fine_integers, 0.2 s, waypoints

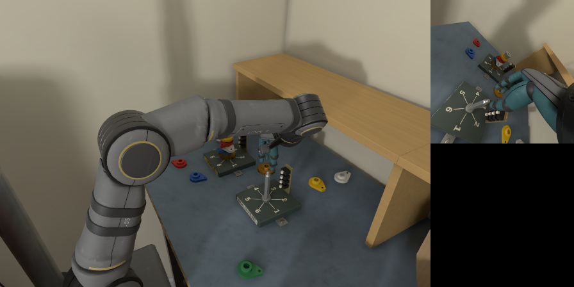R 484 130 140, 3 3 -100, 14 99 3, 29, tips 13 19 106, 22 60 109, 6 61 107. Base. Camera 125 -338 584, 35 76 -55, 89 -44 -4
48363,13038,13977,2239,31030,469,2861,1276,1946,10607,2170,5991,10875,558,6142,10680,0,0,0

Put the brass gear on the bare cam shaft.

50116,16147,14855,5583,29766,1080,6673,1269,-81,10474,2048,7767,10580,513,7939,10492,-6,4,-2
